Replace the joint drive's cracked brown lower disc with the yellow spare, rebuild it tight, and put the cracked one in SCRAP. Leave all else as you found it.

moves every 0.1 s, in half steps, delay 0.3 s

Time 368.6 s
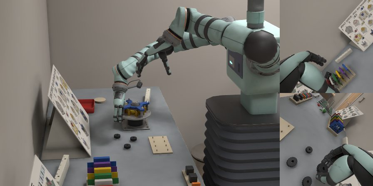C520 R484687704499600501497501400021t513522604i518555605m504555605e533628778 L515612617500600500599500512081t513510603i518411604m503410605e587576563

R540476563502408498500
R540488563502408498500
R540494563502408498500
R540496563502408498500
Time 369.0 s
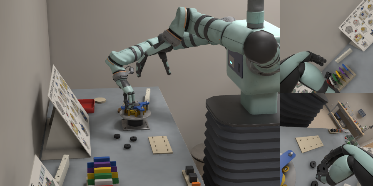C520 R493678717499600499562500422021t513522604i518555605m504555605e532624779 L515612617500600500599500512081t513510603i518411604m503410605e587576563

R542498563504408498500
R542498563504408500500
R539498561502410500500e502474518
R535498557502416498500e502462520
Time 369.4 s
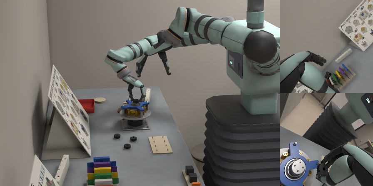C520 R501678731499600499598501479021t513522604i518555605m504555605e532621780 L515612617500600500599500512081t513510603i518411604m503410605e587576563

R531500551502428498500e504462520
R521508534502452498500e504480512
R510514516502476500500e500498500
R506512506
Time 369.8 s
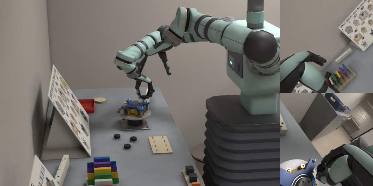C520 R509678744499600499590501543021t513522604i518555605m504555605e533615786 L515612617500600500599500512081t513510603i518411604m503410605e587576563

hold
hold
R502496502
hold
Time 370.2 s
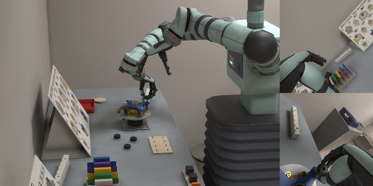C520 R511681747500600500582500557021t513522604i518555605m504555605e534615786 L515612617500600500599500512081t513510603i518411604m503410605e587576563

R502502504
R500506506
R500508504
R500510502
hold
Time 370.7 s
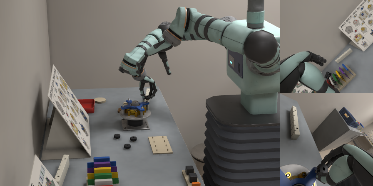C520 R511681748500600500582500557021t513522604i518555605m504555605e534615787 L515612617500600500599500512081t513510603i518411604m503410605e587576563

hold
R504498502
hold
R502498502500502500500t501515496i499493498m500495498
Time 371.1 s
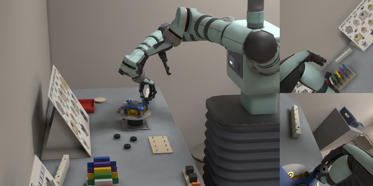C520 R511683748500600500582500557021t513521604i518554605m504555605e534616786 L515612617500600500599500512081t513510603i518411604m503410605e587576563

R502500500500516500500t502524492i499487496m500492497
R502500498500538500500t503530488i499483494m501490496
R502498498500568500500m501490496
R502498500500594500500t503527489
R502500500498606500500t502524491i497485495m500491497
